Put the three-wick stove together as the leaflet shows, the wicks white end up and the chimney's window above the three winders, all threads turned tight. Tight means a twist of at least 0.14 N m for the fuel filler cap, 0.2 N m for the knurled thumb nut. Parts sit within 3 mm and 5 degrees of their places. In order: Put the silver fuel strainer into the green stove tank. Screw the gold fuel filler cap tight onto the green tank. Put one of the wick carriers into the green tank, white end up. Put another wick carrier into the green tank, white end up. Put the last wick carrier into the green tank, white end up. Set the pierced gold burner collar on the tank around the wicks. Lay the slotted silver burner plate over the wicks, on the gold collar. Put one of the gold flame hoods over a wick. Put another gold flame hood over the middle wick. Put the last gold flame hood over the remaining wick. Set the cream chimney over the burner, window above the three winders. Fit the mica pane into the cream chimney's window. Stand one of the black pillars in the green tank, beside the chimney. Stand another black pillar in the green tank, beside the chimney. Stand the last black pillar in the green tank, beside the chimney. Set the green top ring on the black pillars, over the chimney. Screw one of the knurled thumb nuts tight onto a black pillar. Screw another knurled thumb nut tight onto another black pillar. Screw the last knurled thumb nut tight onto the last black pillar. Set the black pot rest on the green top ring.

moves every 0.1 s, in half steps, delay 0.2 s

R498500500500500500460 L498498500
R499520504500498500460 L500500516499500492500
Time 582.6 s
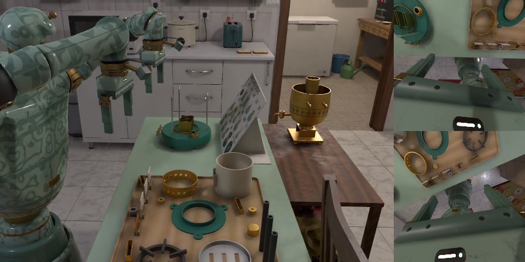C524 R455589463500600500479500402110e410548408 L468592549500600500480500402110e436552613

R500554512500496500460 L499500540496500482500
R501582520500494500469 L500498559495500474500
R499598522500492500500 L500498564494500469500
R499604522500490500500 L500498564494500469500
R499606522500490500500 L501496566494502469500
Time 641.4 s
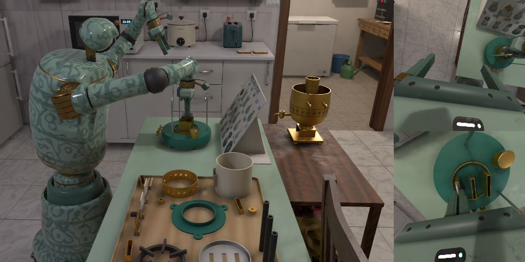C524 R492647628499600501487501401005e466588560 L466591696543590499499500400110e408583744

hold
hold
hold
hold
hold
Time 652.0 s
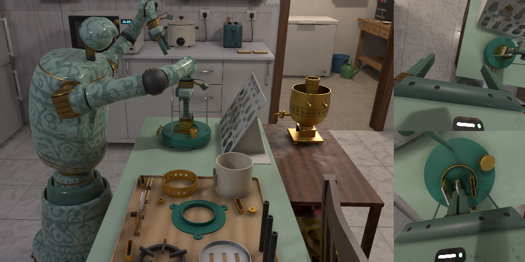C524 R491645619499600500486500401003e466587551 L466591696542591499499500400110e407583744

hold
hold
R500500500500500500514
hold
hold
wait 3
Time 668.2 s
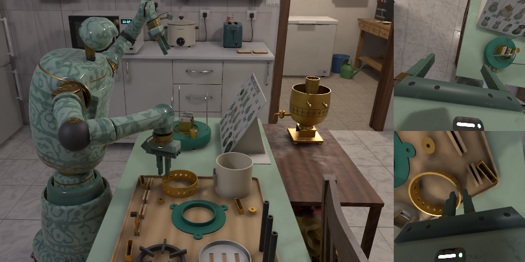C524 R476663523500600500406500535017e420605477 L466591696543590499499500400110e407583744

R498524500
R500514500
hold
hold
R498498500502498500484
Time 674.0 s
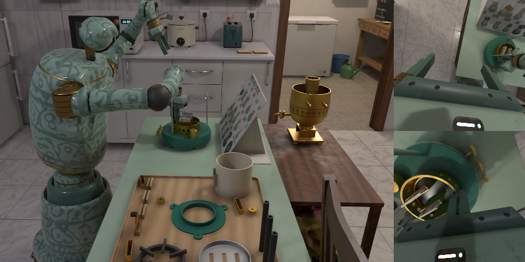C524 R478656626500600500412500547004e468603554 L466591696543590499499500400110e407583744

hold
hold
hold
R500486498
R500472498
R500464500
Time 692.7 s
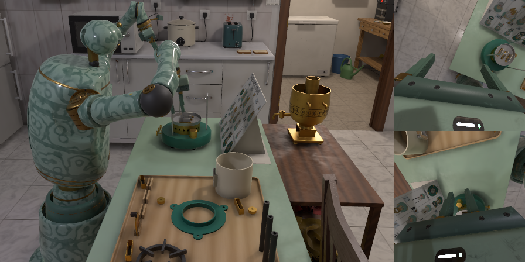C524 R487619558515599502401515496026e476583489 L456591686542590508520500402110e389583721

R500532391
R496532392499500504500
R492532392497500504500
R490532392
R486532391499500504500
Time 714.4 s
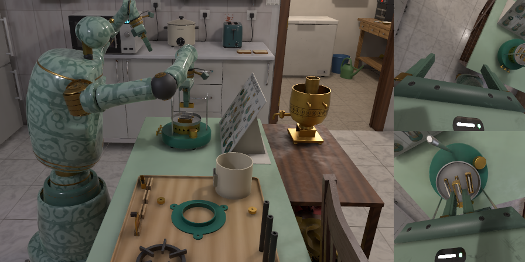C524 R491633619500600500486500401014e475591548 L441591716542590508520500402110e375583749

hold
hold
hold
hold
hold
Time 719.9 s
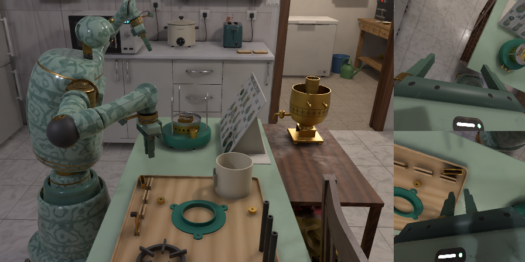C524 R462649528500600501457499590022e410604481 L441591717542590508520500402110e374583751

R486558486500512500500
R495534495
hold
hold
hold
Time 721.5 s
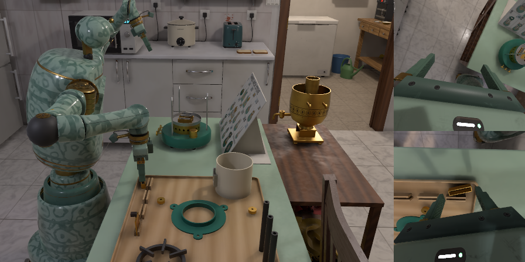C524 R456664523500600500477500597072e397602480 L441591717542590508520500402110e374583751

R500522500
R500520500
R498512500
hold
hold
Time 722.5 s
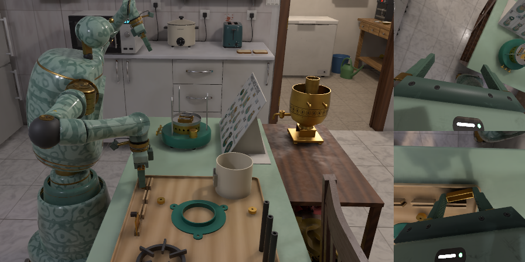C524 R456670523500600500477500597061e398604480 L441591717542590508520500402110e374583751

R498500500500500500490
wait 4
R500482498
R500462500500498500500
R507436505500490500500
R517416510500480500500
R539414523500474500500
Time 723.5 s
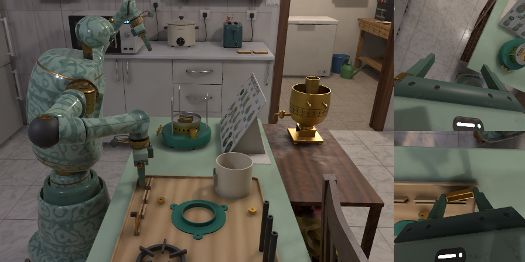C524 R456666523500600500476500597061e398603480 L441591717542590508520500402110e374583751

R561426536500474502500
R581448548500474502500
R592468555500472500500
R592480559500472498500
R589484565500472498500e614510552
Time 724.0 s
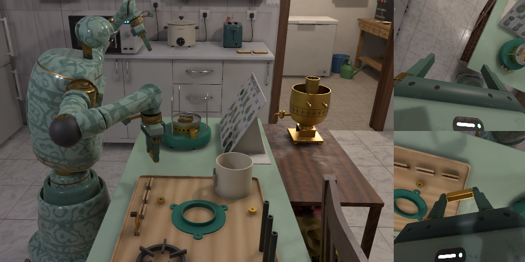C524 R466648529500600501458499591061e416604482 L441591717542590509520500402110e374583751

R581482576500472498500e604500557
R568480586500472498500
R549482597500472498500
R532482605500472498500
R518482609500472498500
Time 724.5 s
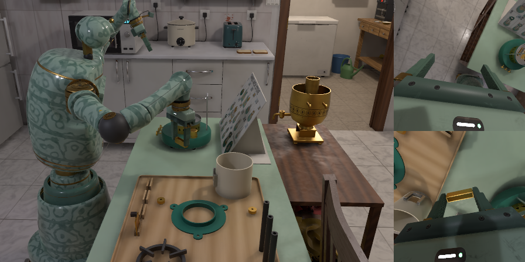C524 R491642549499600500434499575061e446606496 L441591717542590509520500402110e374583751

R510480610502472498500
R503482613502472498500
R500482611502474500500
R496482611500474500500
R494482612500472498500
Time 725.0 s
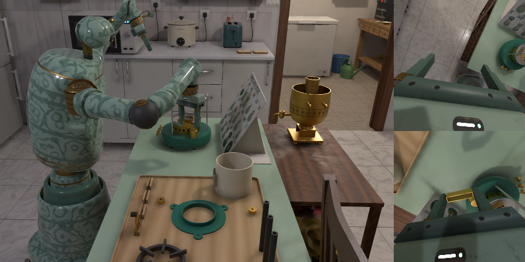C524 R496637578500600500416500555061e464603517 L441591717542590509520500402110e374583751

R490484610502472498500
R488484610502472500500e525490596
R486490611502472500500e519494598
R487500605502474500500e512498593
R490518580502478500500
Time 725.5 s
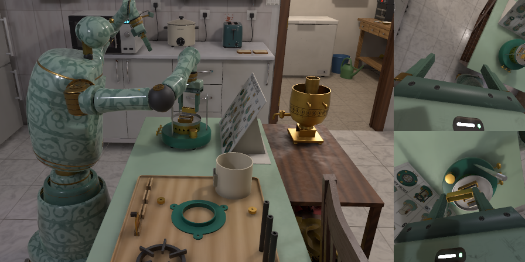C524 R494633608499600500405499532061e474598542 L441591717542590509520500402110e374583751

R494532549502482498500
R497526523
hold
hold
hold
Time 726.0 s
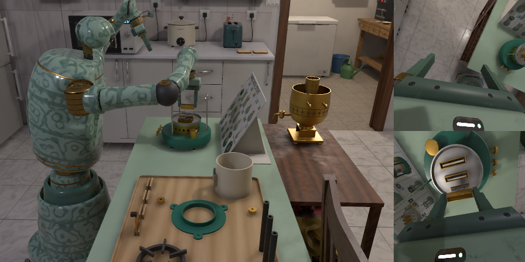C524 R492637627500600500401500514061e476600558 L441591717542591508520500402110e374583751

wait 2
R498502498
R498508498500502500500
R500514498
R500520498
R498524498
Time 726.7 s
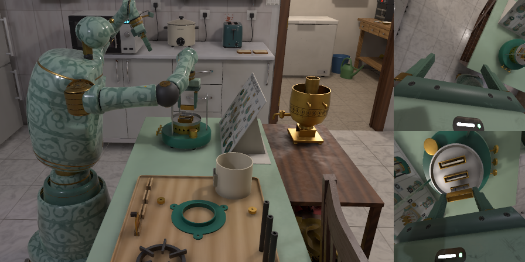C524 R492638627500600500401500515061e476601558 L441591717542590508520500402110e374583751

R498524500
R498524500502500500500
R498522500
R498516500
R500510500
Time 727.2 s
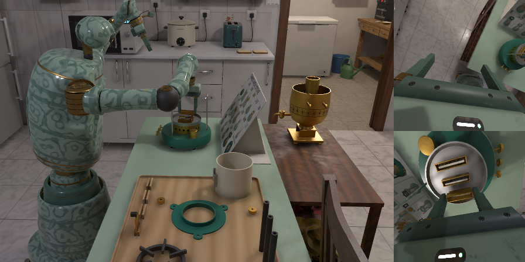C524 R492644627500600500401500515061e477605557 L441591717542590508520500402110e374583751

hold
hold
hold
R500502498500500500510
R500502498500500500507
hold
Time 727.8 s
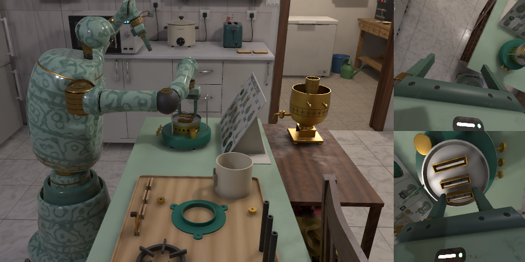C524 R492647627500600501401500515061e477607557 L441591717542590508520500402110e374583751

R498498500
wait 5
R498498498
hold
hold
hold
R500486500
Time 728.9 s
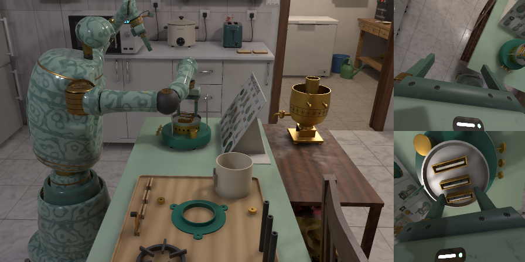C524 R492647626500600501401499515068e476607557 L441591717542590508520500402110e374583751

R500472500500502500500
R501456494500510500500
R508448481500520500500
R520448455500528500500
R531458429500534500500
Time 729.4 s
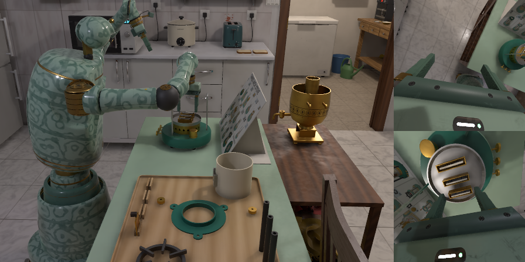C524 R493640625500600501402500520068e476603557 L441591717542590508520500402110e374583751

R538476416500536500500e492494439
R541490412498536500500e490504439
R541502412498536500500
R541506410498536500500
R539506410500536500500
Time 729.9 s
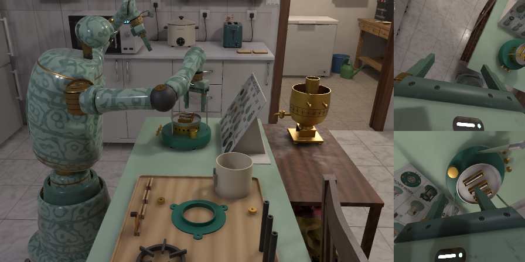C524 R502633605500600501414499551068e475599543 L441591717542590508520500402110e374583751

R541506410500536500500
R541506412498536500500
R541506412498536500500
R541506412500536500500
R541506410500536498500
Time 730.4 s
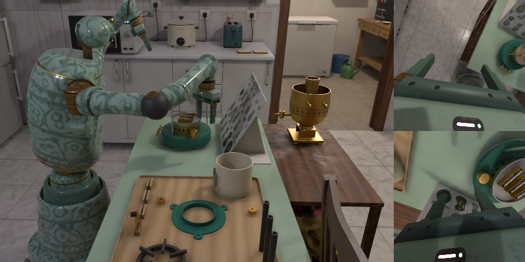C524 R513635581499600501436499577068e470600528 L441591717542590508520500402110e374583751

R539506410498534498500
R539506412498536500500
R541506412500536500500
R543506412500536500500
R541504410498536498500
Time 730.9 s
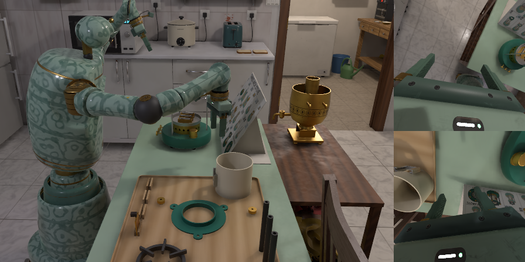C524 R525637557499600501466499594068e466601519 L441591717542590508520500402110e374583751

R539504414498534498500
R533504429500528498500
R525504446500522498500
R514500470498512500500
hold
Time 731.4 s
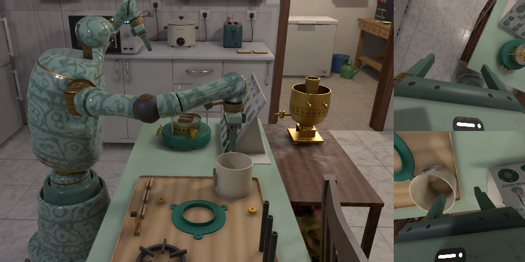C524 R535639534500600502496498600068e466600519 L441591717542590508520500402110e374583751

hold
R498500500500500498500
hold
hold
R500498500500500500460
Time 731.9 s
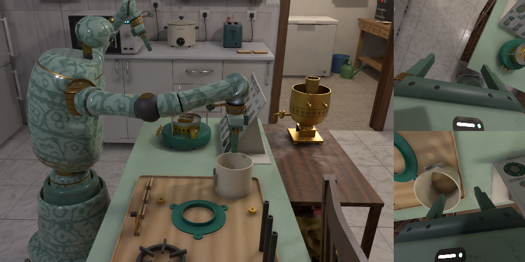C524 R536639532500600501499499600068e466599520 L441591717542590508520500402110e374583751

R500498500500500500460
R498498500500500500470
hold
hold
hold
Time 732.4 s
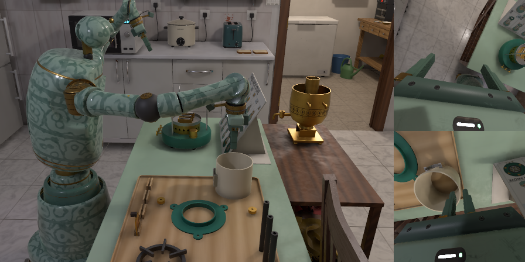C524 R536639532500600501499499600017e466599520 L441591717542590508520500402110e374583751

R500508502
R500518502500498498500
R500528500
R500532500
R500536500
R498534500
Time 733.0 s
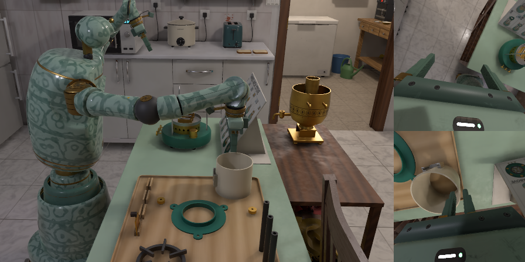C524 R536643532501600501499499600017e466602519 L441591717542591508520500402110e374583751

R498534500
R500532498
R500520498
hold
hold
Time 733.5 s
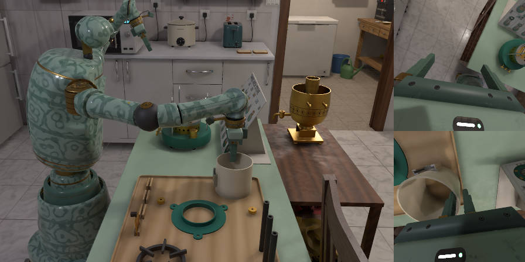C524 R536653532501600501499499600017e465607518 L441591717542590508520500402110e374583751

hold
R498498500500500500483
hold
hold
hold
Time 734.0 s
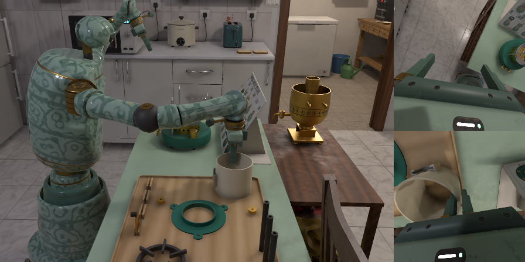C524 R536653532501600501499499600003e465607518 L441591717542590508520500402110e374583751

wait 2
R498484502
R497466508
R487448528498502500500
R476438551
R469436569498502500500
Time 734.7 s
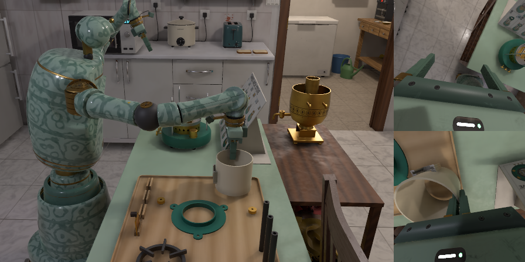C524 R536649534500600501499499600004e465606518 L441591717542591508520500402110e374583751

R464440579500504500500
R463444586
R463444588500502500500
R463446588500504500500e509466525
R461446586e508458527
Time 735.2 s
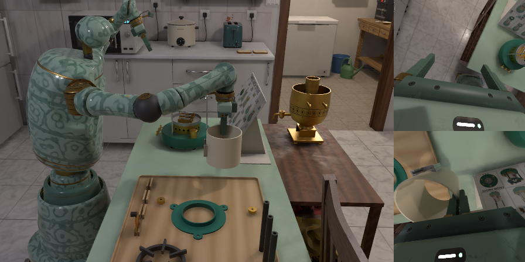C524 R527634554501600501502499600004e466599519 L441591717542591509520500402110e374583751

R461444586498502500500e511460537
R461444588498502500500e512466543
R463446588500504500500e510460547
R463446586e506452550
R462446584500502500500
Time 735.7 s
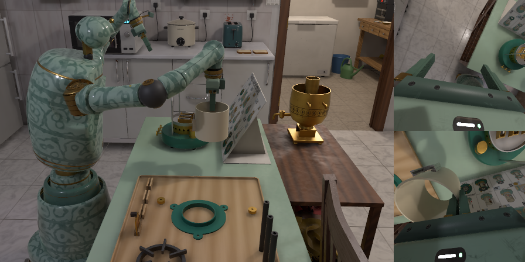C524 R518621575500600501505499600004e468590528 L441591717542591508520500402110e374583751

R463446586498502500500
R463446586498504500500
R461446586
R460446584500502500500
R462448584500504500500
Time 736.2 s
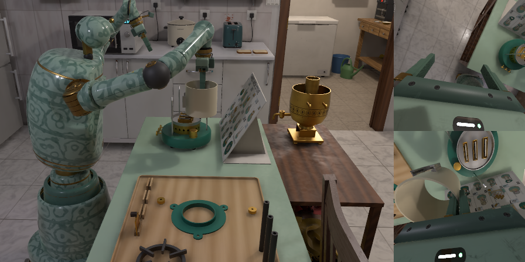C524 R508606601500600501509499600004e470579543 L441591717542591509520500402110e374583751

R463450586
R461456588500502498500
R461480588500502498500
R464510581500504500500
R477552553
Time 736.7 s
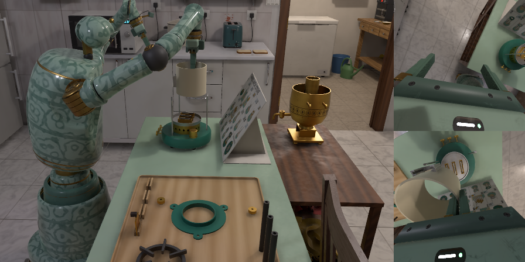C524 R497593625500600501512499599004e467569564 L441591717542591509520500402110e374583751

R487586524498502500500
R495602505
R498600498
R498582498
R496560499
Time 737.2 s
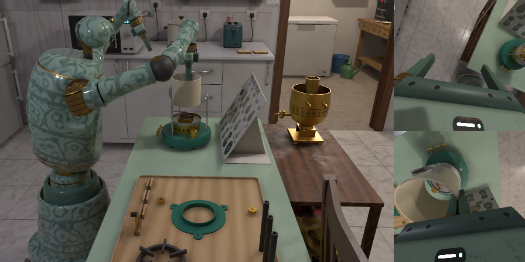C524 R493613635500600501514499599004e471580570 L441591717542591508520500402110e374583751

R496530499
hold
hold
R499498494
R501500492498498498500
R499506492
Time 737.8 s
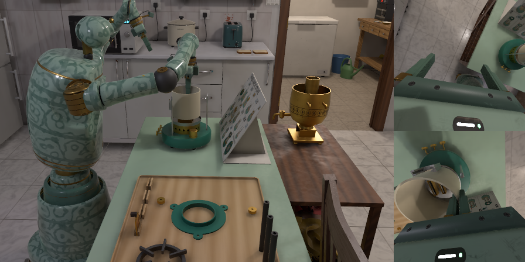C524 R493624635500600501514499599004e474590568 L441591717542590508520500402110e374583751

R498510496
R498514500
R498514500
R498516498
R498514498
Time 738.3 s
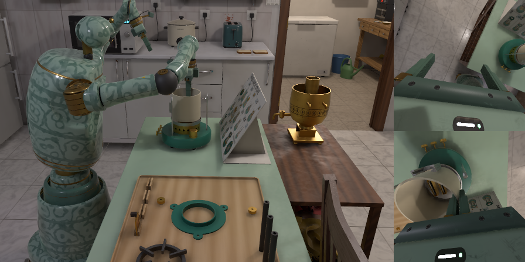C524 R493627634501600500513500599004e475592567 L441591717542591508520500402110e374583751

R498508498
hold
hold
R500500500500500500511
hold
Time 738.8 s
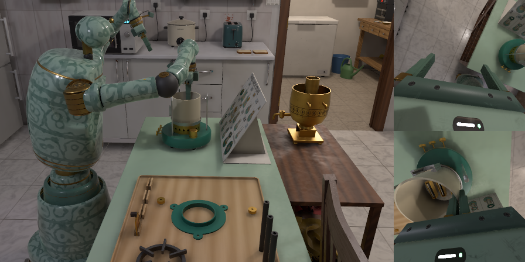C524 R493630634500600500513500599004e475594566 L441591717542590508520500402110e374583751

hold
hold
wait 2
R498486498500500500511
R498470498
R498460500
